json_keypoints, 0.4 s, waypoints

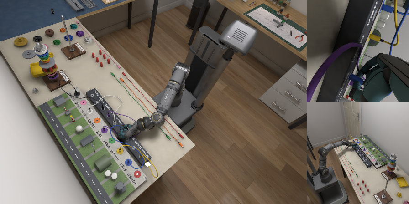R 576 58 41, 33 -81 -48, 93 37 1, 0, tips 13 31 89, 15 48 91, 6 37 53. Base. Camera 805 411 987, -43 -33 -84, -75 65 13
{"arm": {"points": [535.5, 155.9, 98.5, 566.4, 54.5, 41.2, 584.9, 62.0, 41.5], "thumb": [13.2, 31.1, 89.1], "index": [15.3, 48.3, 91.4], "middle": [5.5, 37.4, 53.0]}, "base": [0.0, 0.0, 0.000]}

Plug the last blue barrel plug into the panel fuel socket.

{"arm": {"points": [532.8, 163.2, 102.8, 557.4, 59.1, 46.0, 588.0, 71.5, 46.2], "thumb": [14.2, 21.1, 90.3], "index": [14.2, 58.1, 91.3], "middle": [5.5, 36.6, 62.7]}}
